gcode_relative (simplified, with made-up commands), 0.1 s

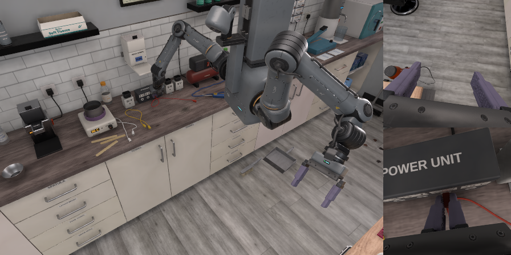R 382 -653 44, 13 -49 -86, -97 -26 0, 13. L 121 581 387, 62 27 -74, 26 -96 -14, 94. Base. Camera 601 893 1047, -23 -72 -65, -95 32 -2

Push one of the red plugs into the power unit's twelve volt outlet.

T1 G91 G1 X0.0 Y0.0 Z0.0 A0.0 B0.0 C0.0 S25.9
